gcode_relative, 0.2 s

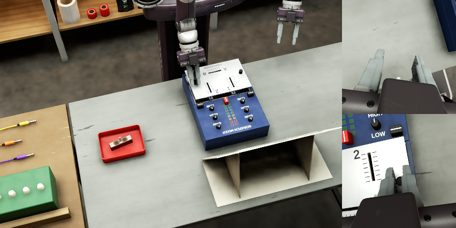R 404 -101 127, 54 0 -84, 0 -100 0, 13. L 332 287 159, 52 -24 -82, -42 -91 0, 47. Base. Camera 1487 -417 1492, -57 11 -81, 25 97 -4

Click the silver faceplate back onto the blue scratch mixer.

T1 G91 G1 X0.2 Y0.0 Z-3.8 A1.1 B-0.7 C-1.0 S0.0
